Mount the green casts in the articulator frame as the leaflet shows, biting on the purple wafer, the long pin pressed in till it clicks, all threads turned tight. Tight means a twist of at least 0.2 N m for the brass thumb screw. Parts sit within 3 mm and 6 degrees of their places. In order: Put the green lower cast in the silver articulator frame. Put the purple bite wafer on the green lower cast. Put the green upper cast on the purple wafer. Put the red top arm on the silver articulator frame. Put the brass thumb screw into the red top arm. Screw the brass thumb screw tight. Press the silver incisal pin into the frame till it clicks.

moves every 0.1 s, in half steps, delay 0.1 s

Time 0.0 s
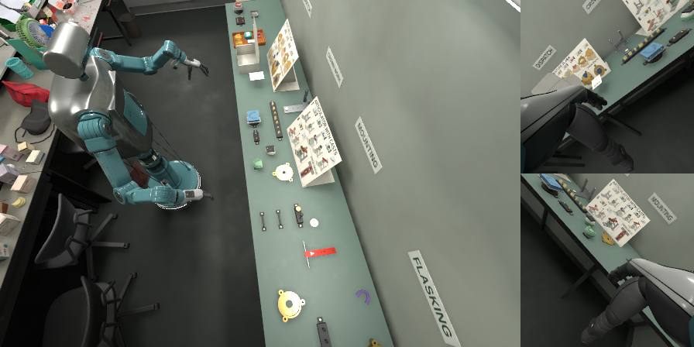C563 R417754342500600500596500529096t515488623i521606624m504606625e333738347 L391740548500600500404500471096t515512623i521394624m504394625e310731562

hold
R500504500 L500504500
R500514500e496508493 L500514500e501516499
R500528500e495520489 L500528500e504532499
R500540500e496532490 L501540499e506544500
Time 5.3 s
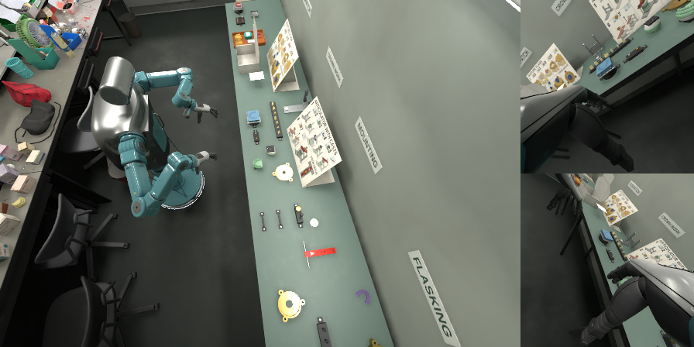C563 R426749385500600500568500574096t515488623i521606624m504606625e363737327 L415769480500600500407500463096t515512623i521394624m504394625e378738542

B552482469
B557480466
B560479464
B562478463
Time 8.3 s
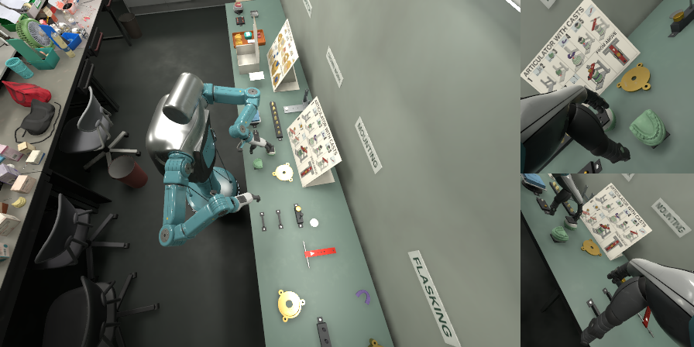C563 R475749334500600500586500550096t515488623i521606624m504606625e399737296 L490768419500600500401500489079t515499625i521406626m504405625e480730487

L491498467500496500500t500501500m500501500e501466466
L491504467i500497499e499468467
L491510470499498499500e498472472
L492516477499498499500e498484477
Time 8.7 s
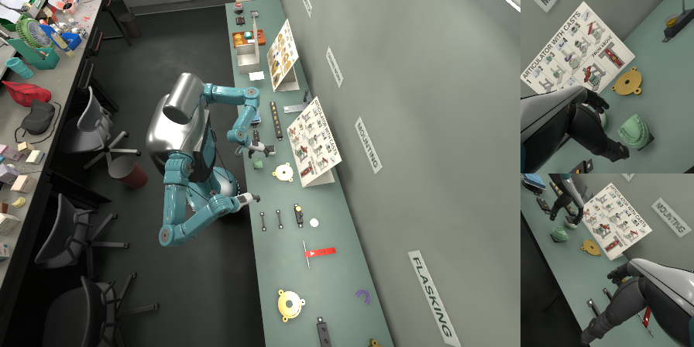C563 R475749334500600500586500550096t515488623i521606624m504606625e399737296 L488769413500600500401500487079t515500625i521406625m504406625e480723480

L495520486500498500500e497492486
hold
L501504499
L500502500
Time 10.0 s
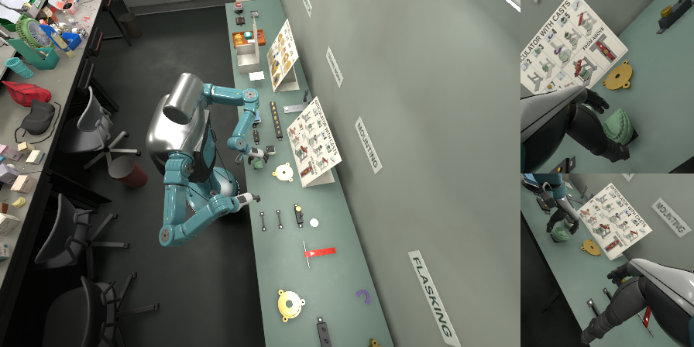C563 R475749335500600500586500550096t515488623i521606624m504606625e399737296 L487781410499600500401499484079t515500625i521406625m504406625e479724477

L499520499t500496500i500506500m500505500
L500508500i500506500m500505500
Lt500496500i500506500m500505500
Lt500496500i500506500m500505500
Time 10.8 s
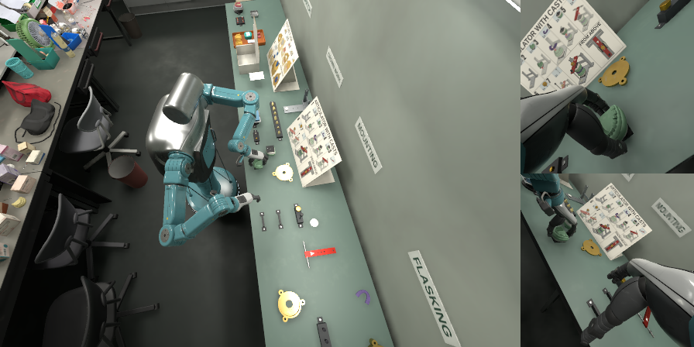C563 R475749334500600500586500550096t515488623i521606624m504606625e399737296 L487784410500600500401500484058t515492625i521420625m504418625e479725477

Lt500496500i500505500m500505500
Lt500501500i500499500m500505500
Lt499500500i500500501m499500500
Lt500491499i500505499m500502499
Lt501480498i500512498m500505498
Lt502474496i500516497m500508498
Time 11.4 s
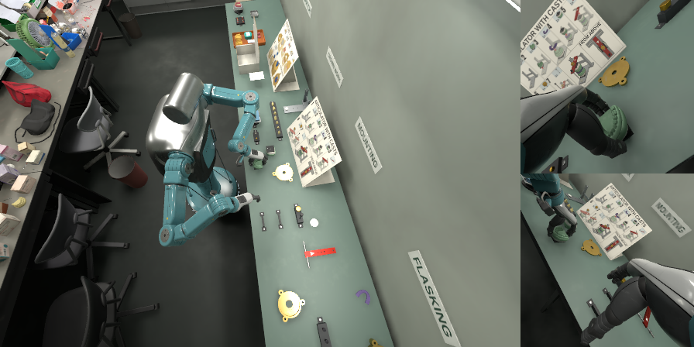C563 R475749334500600500586500550096t515488623i521606624m504606625e399737296 L487784410500600500401500484054t515491624i521422625m504421625e479725477

hold
Lt501475496i499517497m500509498
L500496500
L500484500
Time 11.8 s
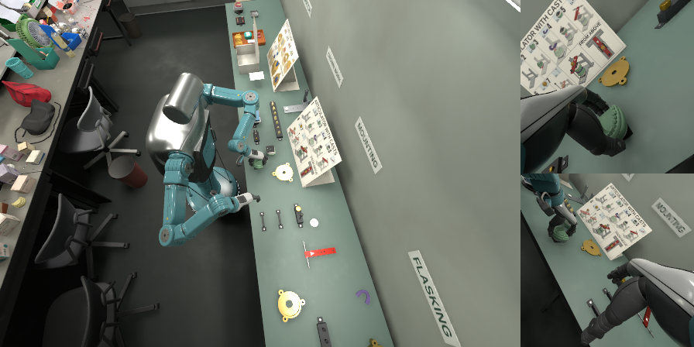C563 R475749334500600500586500550096t515488623i521606624m504606625e399737296 L487783410499600500401499484052t515489624i521423625m504421625e479725477

L503468506
L510450519
L520438536e503446538
L531434556e502432559
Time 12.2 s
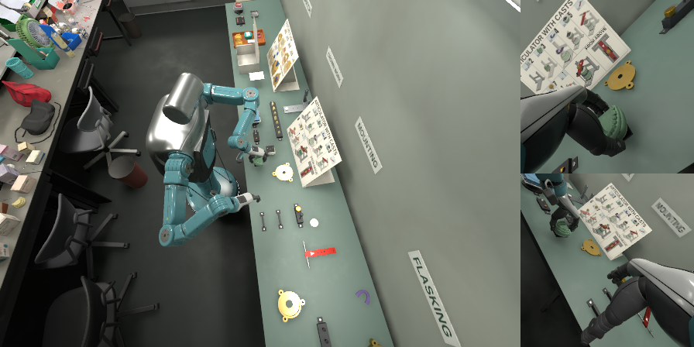C563 R475749334500600500586500550096t515488623i521606624m504606625e399737296 L490774414500600500401500484052t515489624i521423625m504421625e480719481

L541440572e498444579
L546452583e494468589
L551464587e490484593
L551476590e484490593
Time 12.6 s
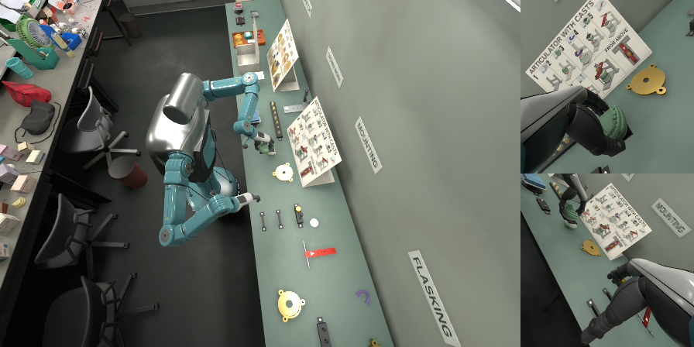C563 R475749334500600500586500550096t515488623i521606624m504606625e399737296 L499764431500600499401499484052t515489624i521423625m504421625e479711500

L553482593e478494593
L553488593e474500589
L552494594
L552498594
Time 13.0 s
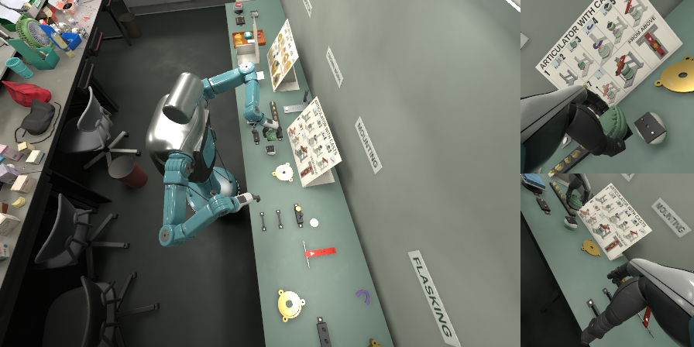C563 R475749334500600500586500550096t515488623i521606624m504606625e399737296 L511761450499600500401499484052t515489624i521423625m504421625e474711519

L553500593
L553504593
L553506593
L553508593
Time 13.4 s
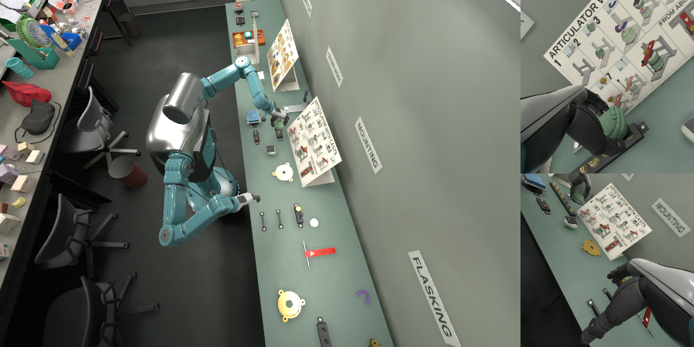C563 R475749334500600500586500550096t515488623i521606624m504606625e399737296 L522762470499600500401499484052t515489624i521423625m504421625e467714533

L550510593
L550514593
L552516592
L552518592e480506522
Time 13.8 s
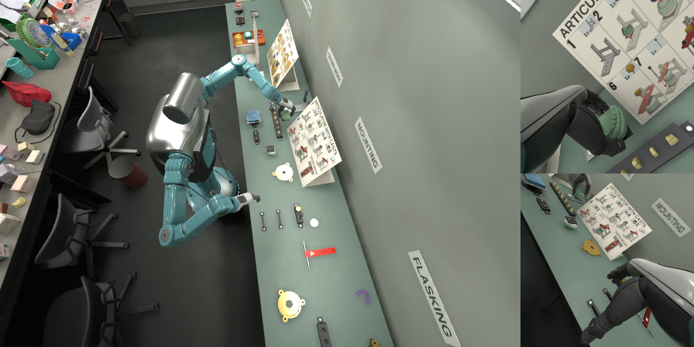C563 R475749335500600500586500550096t515488623i521606624m504606625e399737296 L534765490499600500401499484052t515489624i521423625m504421625e461718541

L552520592
L551522590
L549526589
L545528582
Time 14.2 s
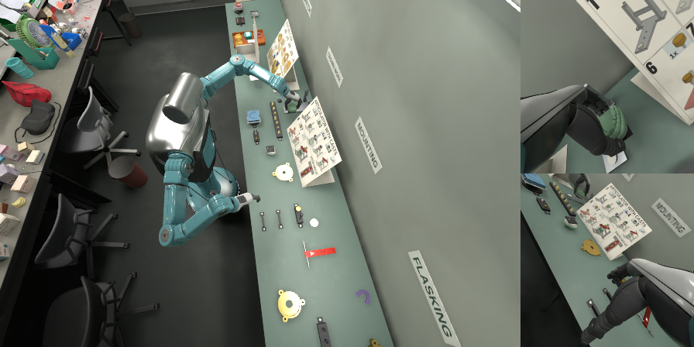C563 R475749335500600500586500550096t515488623i521606624m504606625e399737296 L545770509499600500401499484052t515489624i521423625m504421625e458720544

L540530570
L529528550501498499500
L518522530
L510510513
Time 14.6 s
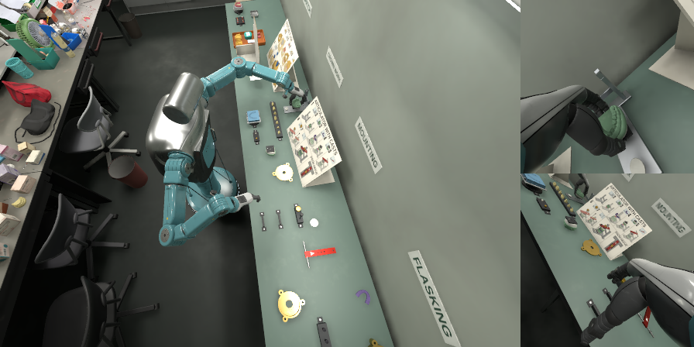C563 R475749335500600500586500550096t515488623i521606624m504606625e399737296 L552776521499600500401499483052t515489624i521423625m504421625e460723543

hold
hold
hold
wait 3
L497502500
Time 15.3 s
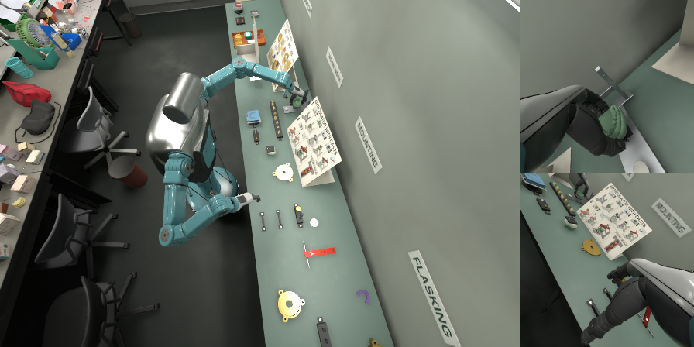C563 R475749334500600500586500550096t515488623i521606624m504606625e399737296 L552777521499600500401499483052t515489624i521423625m504421625e460724543

L496506498499500501500
L496508498
L496508498497500500500
L496510498
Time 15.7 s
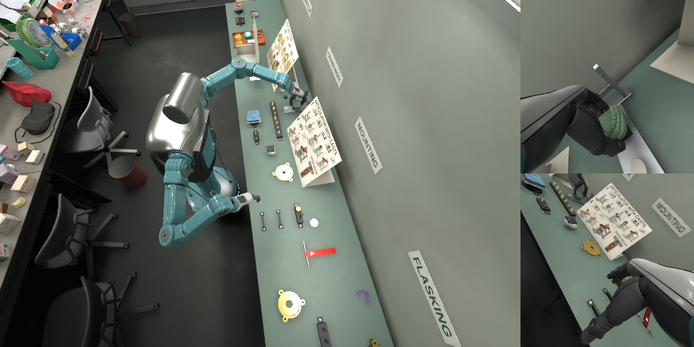C563 R475749334500600500586500550096t515488623i521606624m504606625e399737296 L551778521499600499401499483052t515489624i521423625m504421625e459724543

L497510500499500501500
L499510499
L500508500
L500508500
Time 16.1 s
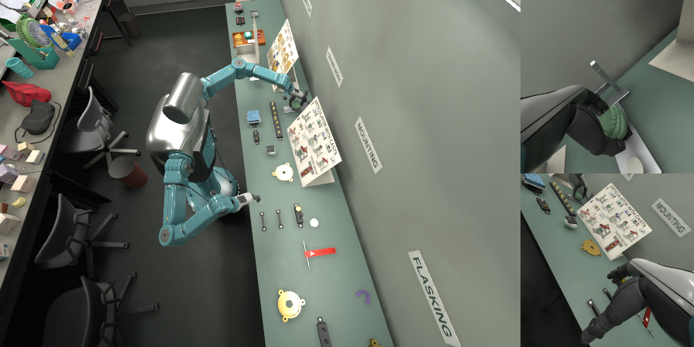C563 R475749334500600500586500550096t515488623i521606624m504606625e399737296 L551780521499600498401498483052t515489624i521423625m504421625e459725543

L499508499
L499506499
hold
L500498500500500500500t503475496m501509499
hold
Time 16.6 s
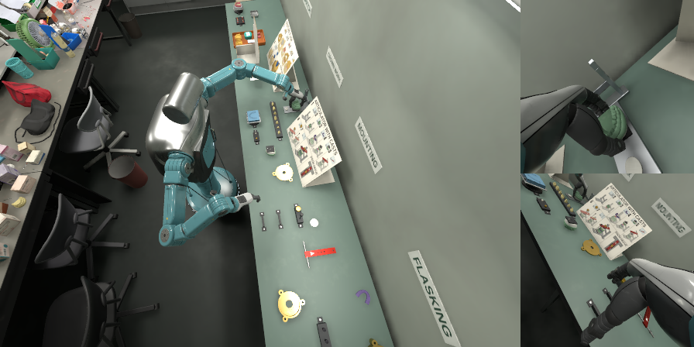C563 R475749334500600500586500550096t515488623i521606624m504606625e399737296 L551781521499600499401499483052t515489624i521423625m504421625e459725543

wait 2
L499500499
hold
Lt502479497i499514498m500508498
L497500500t501491499i500506499m500503499
Lt500501500i500499500m500499500
hold
Lt500502500i500499500m500499500
Lt500502500i500499500m500498500
L500500500t500505500i500496500m500495500
Lt500508500i500488500m500489500
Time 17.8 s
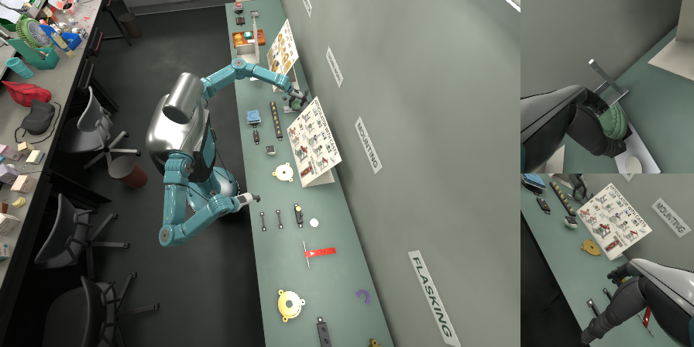C563 R475749334500600500586500550096t515488623i521606624m504606625e399737296 L551781521499600498401498483060t515492624i521419625m504417625e459725544

Lt500506500m500491500
Lt500503500i500493500m500495500
Li500499500
hold
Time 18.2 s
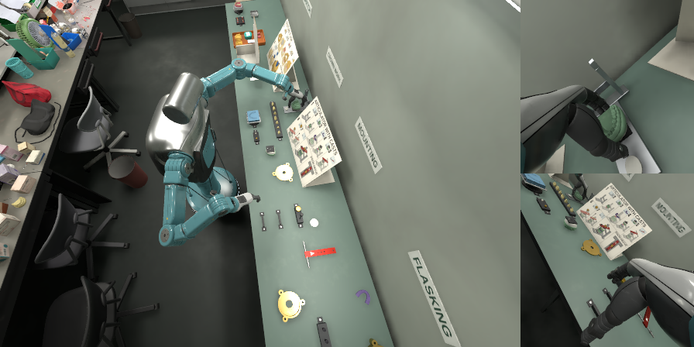C563 R475749334500600500586500550096t515488623i521606624m504606625e399737296 L551781521499600498401498483074t515498624i521409625m504409625e459725544

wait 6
L500484500
L500466500500502500500
L499446499500506500500
L496430498501512501500
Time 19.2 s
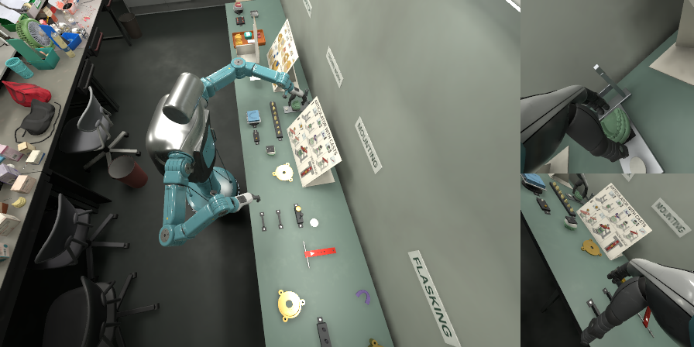C563 R475749334500600500586500550096t515488623i521606624m504606625e399737296 L551774521499600499401499485074t515498624i521409625m504409625e459723544

L490418498500522500500
L484414498500532500500
L476416495500536500500
L468418489500538500500
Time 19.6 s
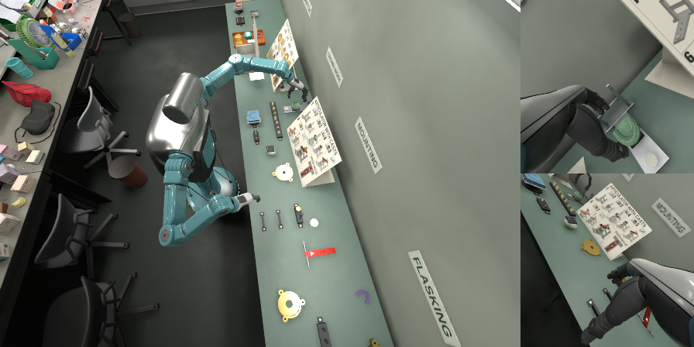C563 R475749335500600500586500550096t515488623i521606624m504606625e399737296 L547757520499600499400499506074t515498624i521409625m504409625e456718546

L456424486500538500500e476474518
L445432483500536500500e468476522
L435446482500536500500
L428458477500536500500
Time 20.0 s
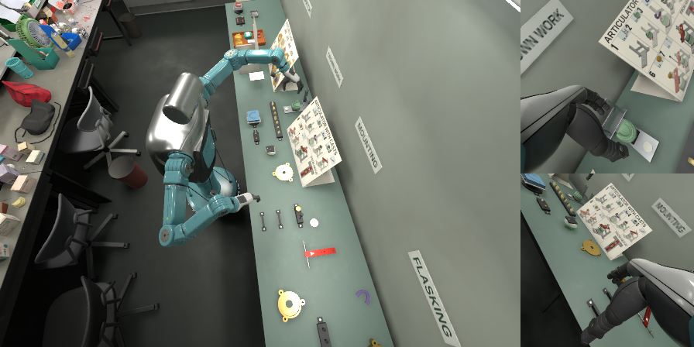C563 R475749334500600500586500550096t515488623i521606624m504606625e399737296 L536742517499600500406500533074t515498624i521409625m504409625e450714551

L428472477500534500500
L434484480500530500500
L448494486499522501500
L465500489499516501500
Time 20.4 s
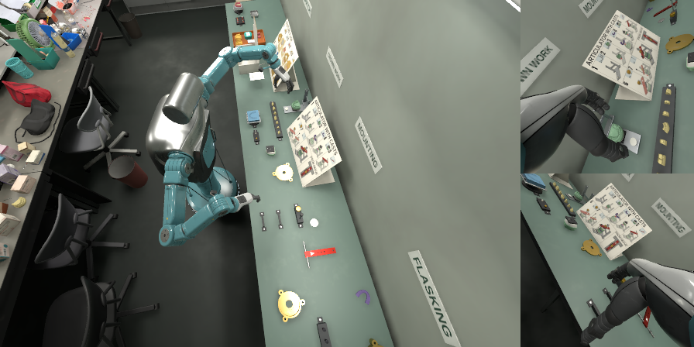C563 R475749334500600500586500550096t515488623i521606624m504606625e399737296 L522738513500600500415500553074t515498624i521409625m504409625e442715556

L483502494
hold
hold
hold
B501498499
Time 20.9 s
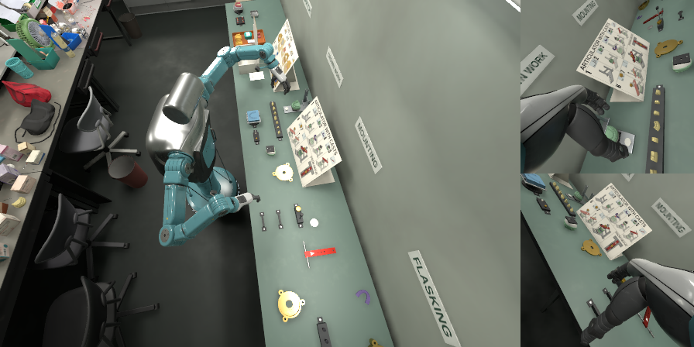C563 R475749334500600500586500550096t515488623i521606624m504606625e399737296 L520738512500600500417500556074t515498624i521409625m504409625e441715557

B504491495
B509481489
B513471483
B517462478
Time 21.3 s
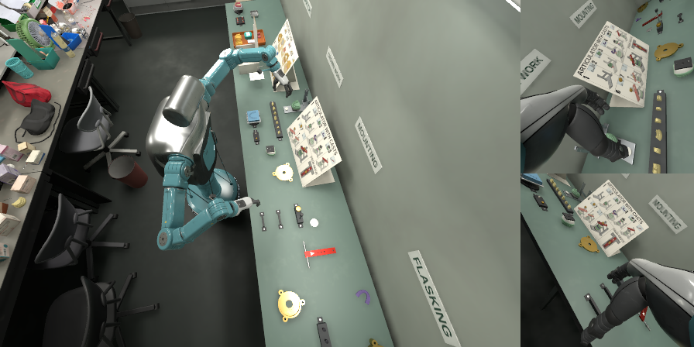C563 R475749324500600500588500548096t515488623i521606624m504606625e398737288 L525738500500600500419500558074t515498624i521409625m504409625e448715547

B520455474
B523449471
B524444468
B525441467
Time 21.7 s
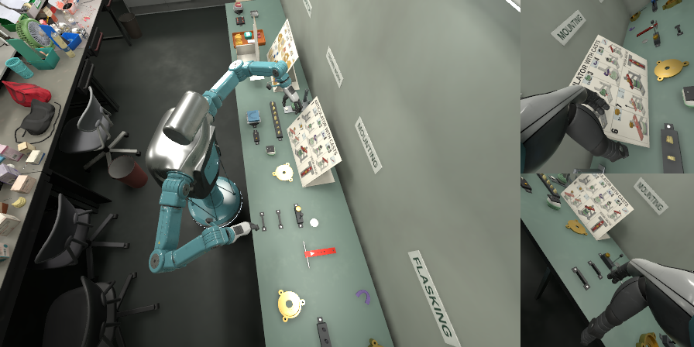C563 R473749292500600500592500540096t515488623i521606624m504606625e393737264 L539738464500600500424500565074t515498624i521409625m504409625e466715517

B526441466
B526442466
B525443467
B523447470
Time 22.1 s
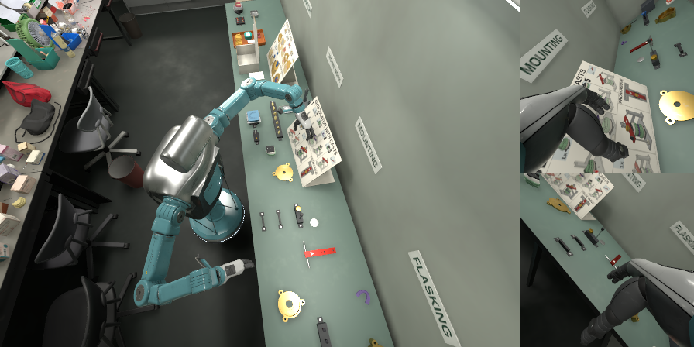C563 R467749256500600500595500530096t515488623i521606624m504606625e384737236 L550738419500600500432500573074t515498624i521409625m504409625e483715480

B520453473
B517460476
B515468481
B511477487
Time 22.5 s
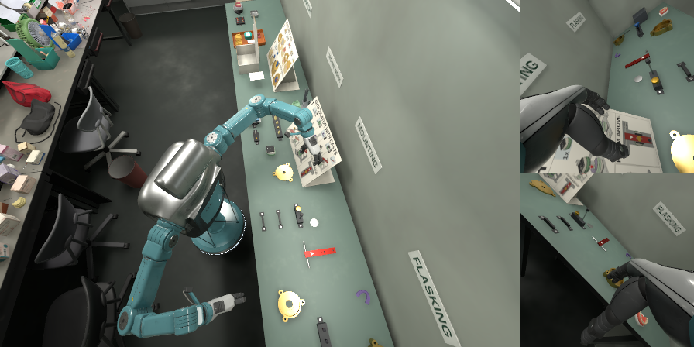C563 R459749228500600501598500522096t515488623i521606624m504606625e376737217 L555738385500600500438500578074t515498624i521409625m504409625e493715453

B506486492
L498500504 B503494496
B505495496
B511489492
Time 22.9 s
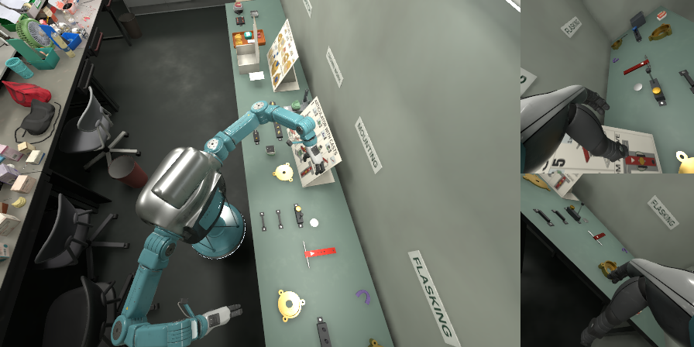C563 R458748224500600500598500521096t515488623i521606624m504606625e374737212 L557738379500600500439500579074t515498624i521409625m504409625e495715446

B519479485
B526471479
B532465475
B536460472
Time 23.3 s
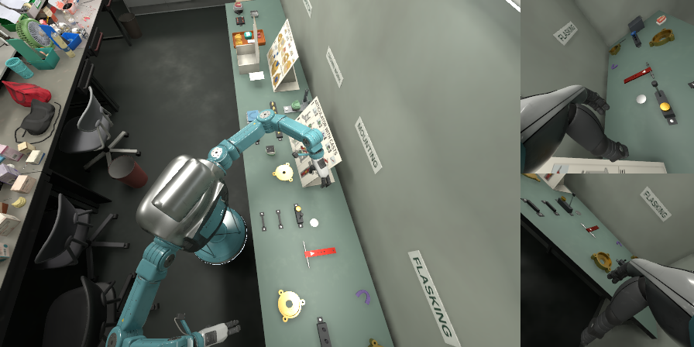C563 R455749203500600500599500514096t515488623i521606624m504606625e371737199 L564738350500600500444500583074t515498624i521409625m504409625e506715425

B539455469
B541452467
B543451466
B543451465
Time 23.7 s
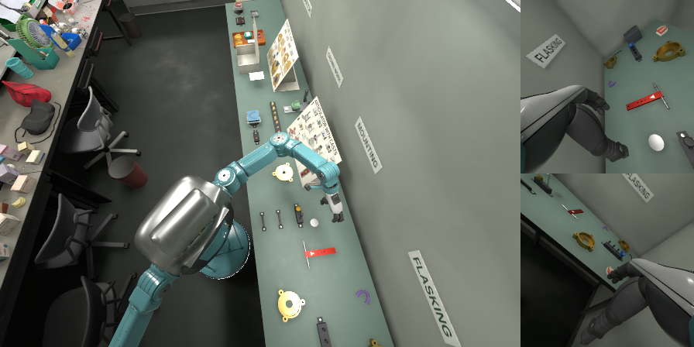C563 R449749174500600500600500505096t515488623i521606624m504606625e364737176 L571738311500600500452500588074t515498624i521409625m504409625e522715387

B542453466
B539455468
B536459471
B531464475
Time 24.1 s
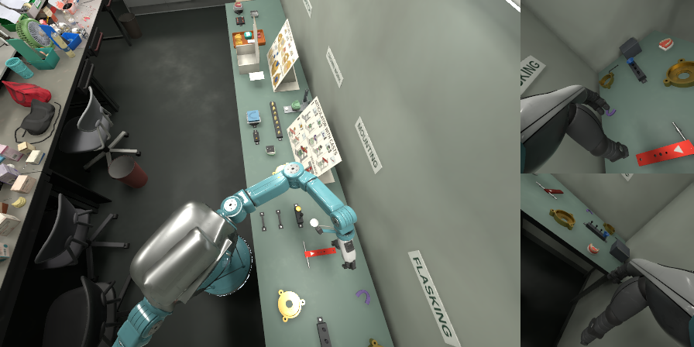C563 R440749144500600500600500495096t515488623i521606624m504606625e355737154 L575738268500600500461500592074t515498624i521409625m504409625e533715349

B526471479
B520478484
B514485489
B507493495
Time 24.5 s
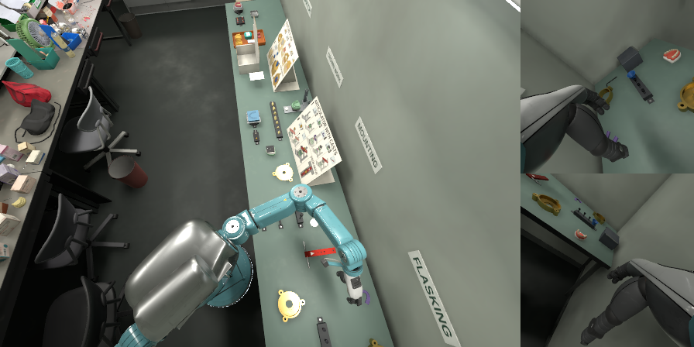C563 R434749128500600500599500490096t515488623i521606624m504606625e350737143 L575738245500600500466500594074t515498624i521409625m504409625e538715328

hold
hold
hold
hold
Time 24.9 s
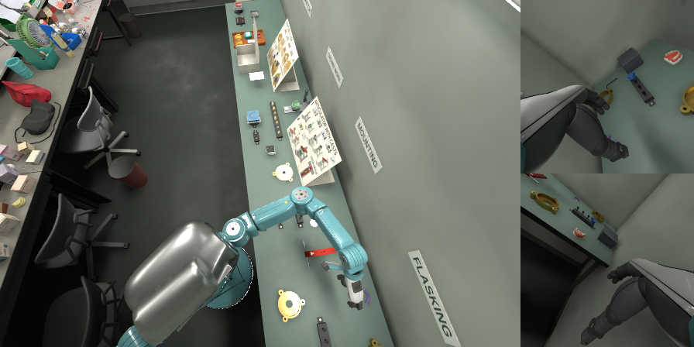C563 R434749129500600500599500490096t515488623i521606624m504606625e350737143 L575738245500600500466500594074t515498624i521409625m504409625e538715328

hold
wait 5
Lm500501500
Lt500503500i499496500m500513497
Lt500508500i496490500m500535482
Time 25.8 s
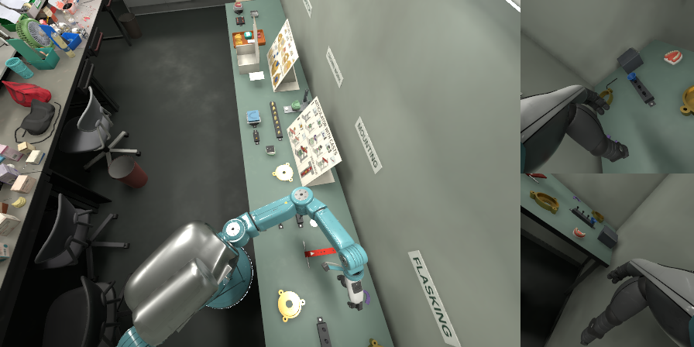C563 R434749128500600500599500490096t515488623i521606624m504606625e350737143 L575738245500600500466500594073t515498624i521408625m504412625e538715327

Lt500512499i495490499m501542463
Lt500511499i495490498m502533454
Lt500507499
hold
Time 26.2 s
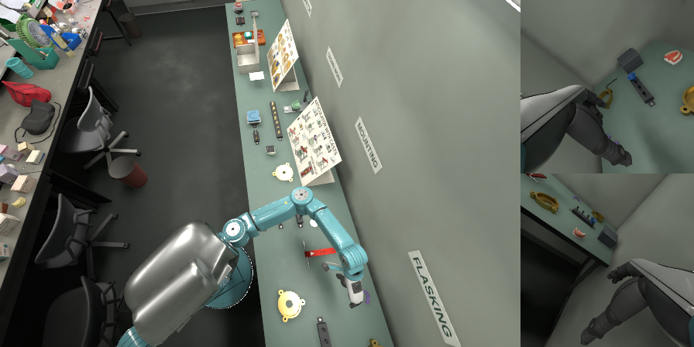C563 R434749128500600500599500490096t515488623i521606624m504606625e350737143 L575738245500600500466500594071t515511623i515395624m506456579e538715327

Lm500501495
Lm500500498
L501506501t500495501i500505502
L503514503t500490501i500511502
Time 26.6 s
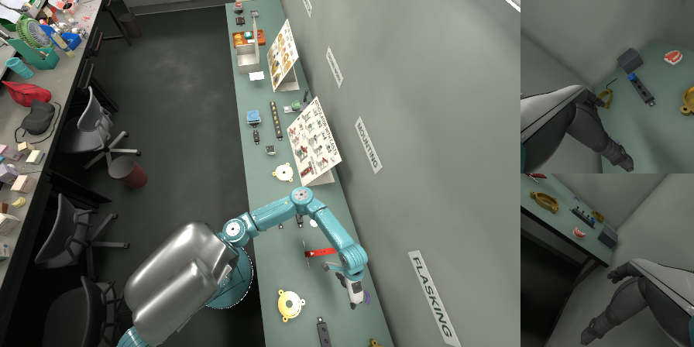C563 R434749128500600500599500490096t515488623i521606624m504606625e350737143 L575738245500600500466500594071t515511623i515395624m506456574e538715328

L510522502t500488501i500511502
L518528502t500489500i500512499
L525530501t500489495i500510493
L526530498t500488487i500510488
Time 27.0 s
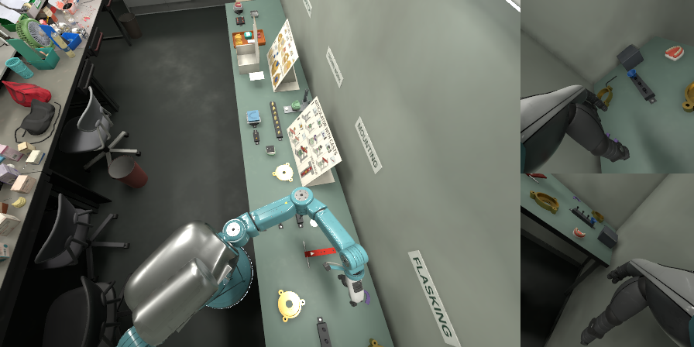C563 R434749128500600500599500490096t515488623i521606624m504606625e350737143 L580744245500600500466500594044t515494623i515414622m506456574e538717327

L526528498t501488483i501511483
L524528499t501492486i501510488
L524530499t501490492i501511493
L524530499t500494498i499500500
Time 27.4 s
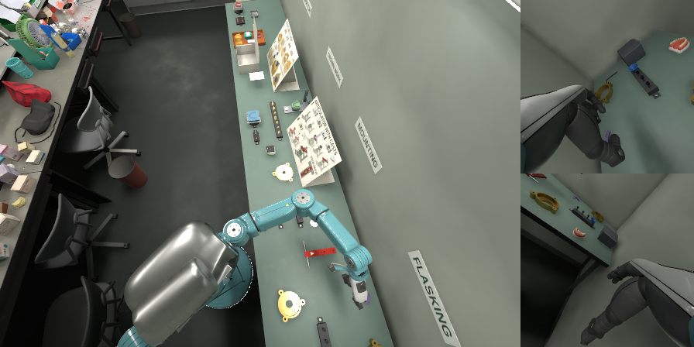C563 R434749128500600500599500490096t515488623i521606624m504606625e350737143 L584750245500600500466500594028t517483607i516425608m506456574e539719326

L526530498t500495499i501504499m500500499
L526528498t499500500i501502500m501500500
L524530499500498500500t500498500i501506500
L524530499i500504500m500500501
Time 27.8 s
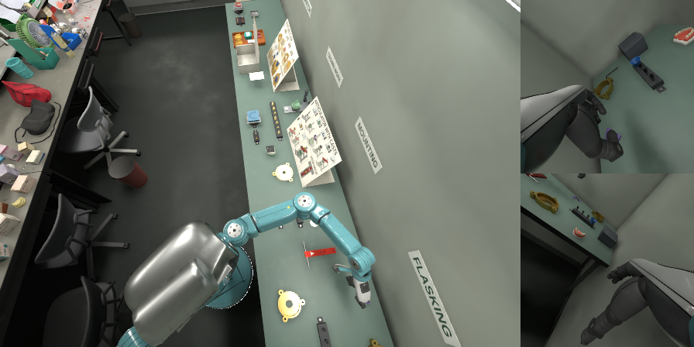C563 R434749128500600500599500490096t515488623i521606624m504606625e350737143 L589756245499600500466500594022t516479606i517429608m507456574e540721323

L523530498t501497500
L523530498
L523530498t501496498i501505498m500500498
L523530498t500499500i500501500m500500499
